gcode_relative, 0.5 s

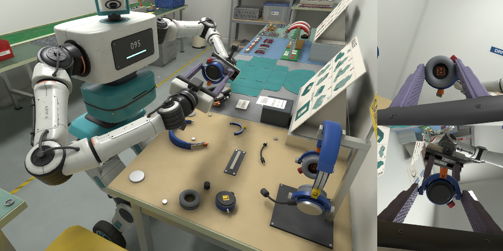R 411 63 274, -5 100 8, -95 -7 31, 88. L 409 109 280, 24 -91 34, -89 -7 45, 61. Base. Camera 746 -636 592, -43 71 -56, 86 52 -1

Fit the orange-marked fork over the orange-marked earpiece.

T1 G91 G1 X-2.2 Y14.4 Z0.9 A0.3 B0.2 C0.0 S77.6
T2 G91 G1 X0.0 Y-3.5 Z-0.2 A0.1 B0.0 C-0.5 S44.3
